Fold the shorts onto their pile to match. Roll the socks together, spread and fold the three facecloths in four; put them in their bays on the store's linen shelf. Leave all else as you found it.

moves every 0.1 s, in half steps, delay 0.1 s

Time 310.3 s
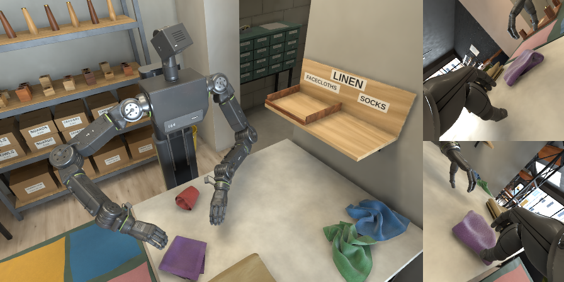C536 R436704381533594492591466478049t513508605i517570605m503570605r490571602l477573592e351646436 L488713408489587452520549585050t512492604i518430605m503430605r489429602l477427591e532690515

hold
L490498490502500500500t500499500i500501500r500501500l500501500
L477498474504500499500t500498500i500502500m500502500r500502500l500503500
L462500457509500498500t500495500i499503500m500501500
L454502447511500496500t500498500m500502500r500502500l500503500
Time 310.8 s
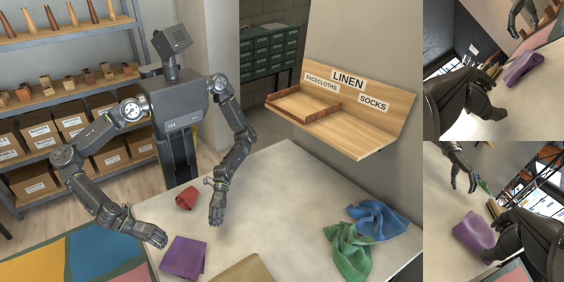C536 R436704381533594492591466478049t513508605i517570605m503570605r490571602l477573592e351646436 L486713406489588453520548585047t513491604i518431605m503431605r489430602l477429591e531689514

L455504443513500497500t500497500i500502500r500502500
L457506444513498497500t500493500i500504500m500503500r500503500l500502500
L463508447513498497500t500499500i500501500m500501500r500503500
L470512450513498497500t500495500i500503500m500502500r500503500l500502500
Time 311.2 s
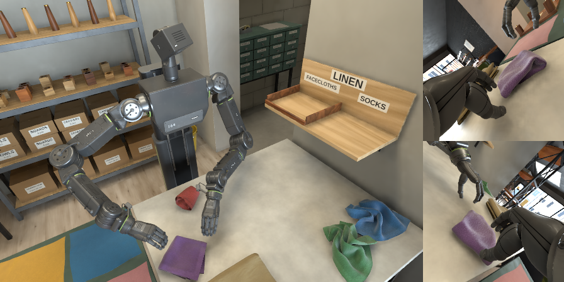C536 R436704381533594492591466478049t513508605i517570605m503570605r490571602l477573592e351646436 L479714396491591460520541589039t513485605i518435605m503433605r489433602l477432591e525688502

L477518454515500495500t500501500i500501500m500502500
L483524457517500496500
L489528467515500495500
L493528476513500497500
